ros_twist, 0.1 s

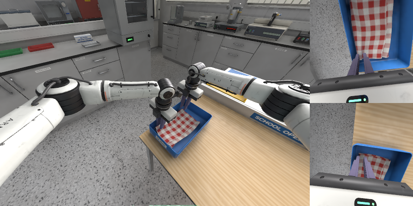R 597 -186 56, 3 2 -100, -75 -66 -4, 16. L 462 -30 56, 4 3 -100, -75 -66 -5, 16. Base. Head 0 46. Camera 151 0 549, 70 0 -72, 0 -100 0

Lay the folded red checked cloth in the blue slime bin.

right_twist: {linear: {x: -0.022, y: -0.019, z: 0.145}, angular: {x: -0.07, y: 0.13, z: 0.00}}
right_gripper: {position: 0.016}
left_twist: {linear: {x: -0.018, y: -0.017, z: 0.139}, angular: {x: -0.10, y: 0.09, z: 0.00}}
left_gripper: {position: 0.016}
cmd_vel: {linear: {x: 0.000, y: 0.000}, angular: {z: 0.00}}
head: {pan: 0.00, tilt: 0.00}
